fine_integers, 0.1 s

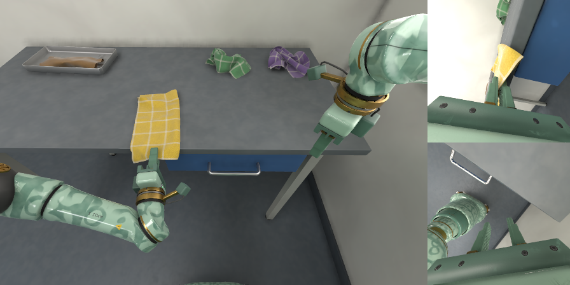R 414 -235 984, 1 1 -100, 70 -71 0, 36. L 479 170 861, 99 12 -1, -1 -1 -100, 5. Base. Head 0 52. Camera 159 0 1321, 62 0 -79, 0 -100 0
41351,-23544,98418,-29019,-11914,-130,3551,47923,17007,86080,-12769,11208,-11157,528,0,0,0,-17,9078

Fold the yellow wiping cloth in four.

41346,-23551,98426,-29020,-11914,-134,3551,47763,17001,85732,-12772,11197,-11155,28,1,1,1,-5,9076
